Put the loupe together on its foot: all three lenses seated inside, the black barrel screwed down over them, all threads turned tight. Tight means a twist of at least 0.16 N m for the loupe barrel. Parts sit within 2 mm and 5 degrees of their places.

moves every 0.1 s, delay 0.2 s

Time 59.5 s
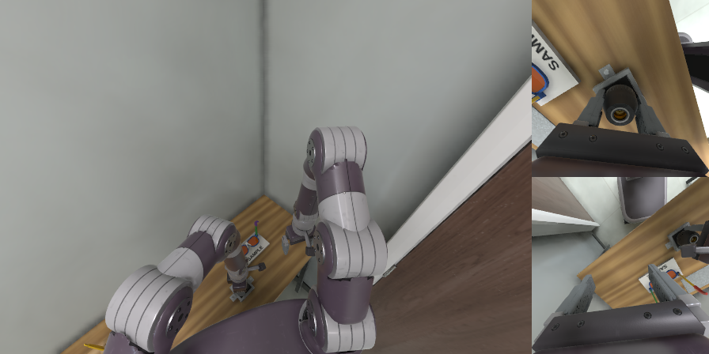C544 R531679341500600499405500468094e532554324 L476727322499600500509500400053e471601308

L499499499501514500500
L499499499501529500500
L500500499500540500500
L500500499500546500500
L499500499500549500500
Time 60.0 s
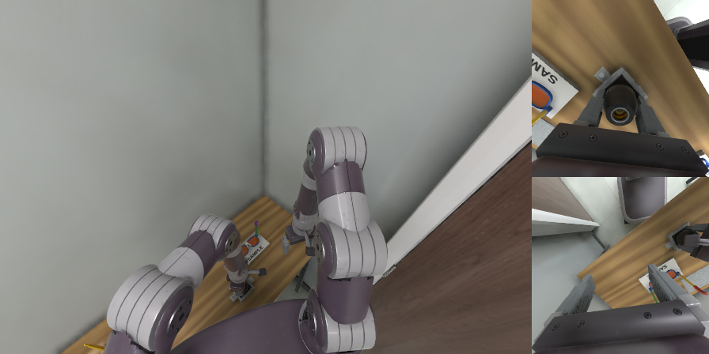C544 R531679341500600499405500468094e532554325 L476727321500600501480501402053e471601309

L499500499500550501500
L498500499500550501500
L498500499501550500500
L498500500501550500500
L499500500500550501500
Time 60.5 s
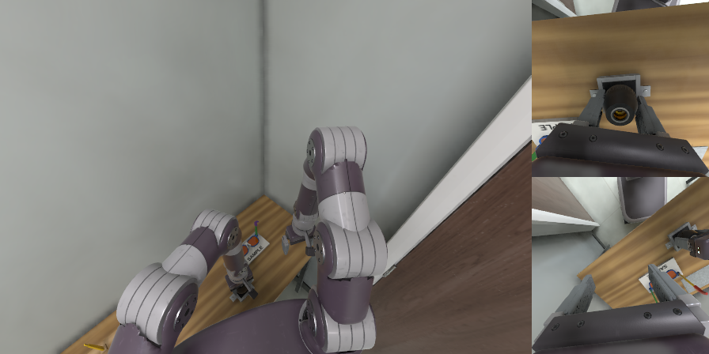C544 R530679341500600499405500468094e532554324 L475727321500600501409501458053e472601312

L499500500500550501500
L499500500501549501500
L499500501501550501500
L499500501501550501500
L499500501501549501500
